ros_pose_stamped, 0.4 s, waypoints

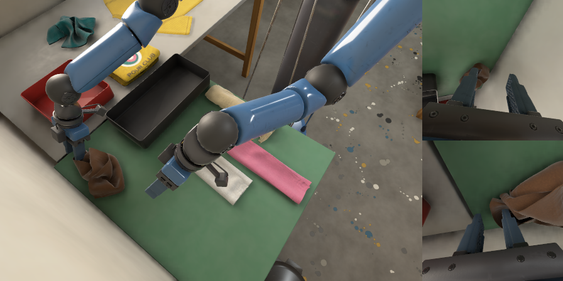R 759 -355 831, 40 1 -92, 0 100 1, 32. L 692 -42 950, 50 -36 -79, 87 21 45, 49. Base. Camera 763 158 1503, -38 -28 -88, -60 80 1
right_pose: {position: {x: 0.7587, y: -0.3548, z: 0.8314}, orientation: {x: -0.001, y: 0.979, z: 0.003, w: 0.205}}
right_gripper: {position: 0.0325}
left_pose: {position: {x: 0.6919, y: -0.0425, z: 0.9495}, orientation: {x: 0.627, y: 0.707, z: 0.032, w: 0.326}}
left_gripper: {position: 0.0485}
base: {forward: 0.0000, left: 0.0000, turn_left: 0.000}

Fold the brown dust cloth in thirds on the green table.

right_pose: {position: {x: 0.7594, y: -0.3516, z: 0.8280}, orientation: {x: -0.001, y: 0.978, z: 0.004, w: 0.208}}
right_gripper: {position: 0.0250}
left_pose: {position: {x: 0.6920, y: -0.0425, z: 0.9494}, orientation: {x: 0.627, y: 0.707, z: 0.032, w: 0.326}}
base: {forward: 0.0001, left: 0.0000, turn_left: 0.000}
